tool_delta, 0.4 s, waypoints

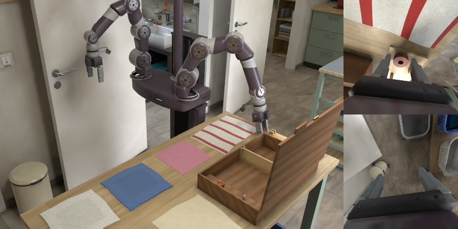R -418 718 1764, 0 100 0, 70 0 -72, 94. L 471 923 1523, 21 97 -15, 60 -1 80, 53. Base. Camera 953, 0 47 88, 100 0 0

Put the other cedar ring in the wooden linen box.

R500500500500500500500 L500500501500500500460 B500500500
